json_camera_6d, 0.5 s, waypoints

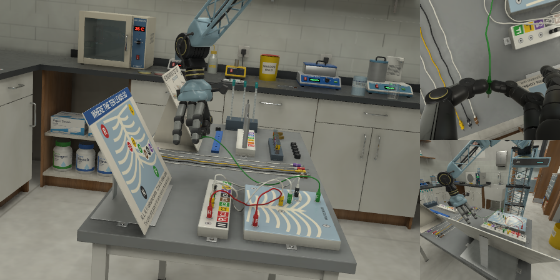R -30 -10 1610, 9 99 5, -39 8 -92, 3, tips 0 -15 158, 30 103 172, 0 11 161, -30 104 171. Camera 1298, 9 -97 -24
{"arm": {"position": [-0.030, -0.010, 1.610], "rotation": [0.918, -0.061, -0.392, -0.387, 0.082, -0.919], "gripper": 0.003, "thumb": [0.000, -0.015, 0.158], "index": [0.030, 0.103, 0.172], "middle": [0.000, 0.011, 0.161], "ring": [-0.030, 0.104, 0.171]}}

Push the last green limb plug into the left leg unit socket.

{"arm": {"position": [0.018, 0.011, 1.525], "rotation": [0.380, -0.540, -0.751, -0.902, -0.038, -0.429], "gripper": 0.000, "thumb": [0.000, 0.000, 0.148], "index": [0.030, 0.100, 0.174], "middle": [0.000, -0.013, 0.145], "ring": [-0.030, 0.100, 0.173]}}
